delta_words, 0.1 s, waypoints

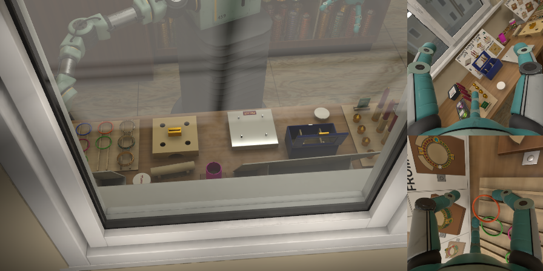R -540 1222 877, -26 84 -47, 41 54 74, 68, tips 0 -40 147, 37 22 147, -37 23 147. L 472 944 1295, -47 7 -88, -87 15 48, 142, tips 0 82 147, 71 -41 147, -71 -41 147. Base. Camera 1294, -2 78 62, 100 2 0

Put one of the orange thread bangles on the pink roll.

R right 74 up 26 near 13 ccw 1 close 14t500500500i495501499m504502500 L right 1 tipaway 0 B501500500
